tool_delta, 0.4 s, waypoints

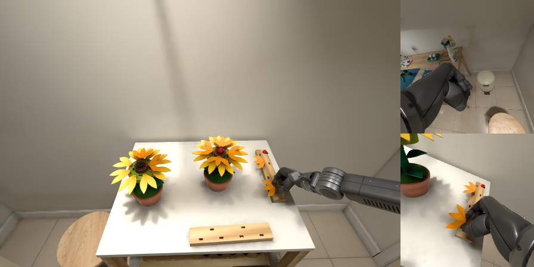R 292 623 426, -35 94 0, -3 -1 100, 3, tips 15 33 124, 16 57 125, 7 44 72, -10 40 64, -22 39 58. L -722 368 220, -13 94 32, 91 -2 42, 0, tips 21 -44 80, 18 -47 124, 6 -44 74, -10 -40 67, -22 -39 60. Base. Head -16 39. Camera 1465, 0 63 77, 100 0 0

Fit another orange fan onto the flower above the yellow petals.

R568509369507498491497t500501500i500499500m500500501r500500500l501500501 L500500500t501500500i500500500m500500500r500500500l500500500 B500500500
